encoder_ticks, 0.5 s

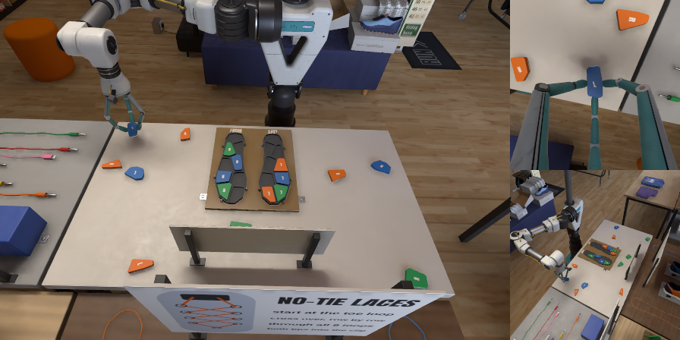R joints 86 119 -83 114 -87 87 -78, 246 -558 51, 1 0 -100, -30 -95 0, 34, tips 0 -24 199, 20 12 199, -20 11 200. Torso joints 293. Base. Camera 992 -161 733, -63 3 -78, 1 100 3
3028,3404,1102,3344,1061,3041,1164,34,0,-24,199,20,12,199,-20,11,200,293,0,0,2048

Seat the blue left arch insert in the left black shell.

3025,3255,1134,3516,1050,3064,1581,19,0,-20,198,13,8,197,-15,9,198,292,0,0,2048
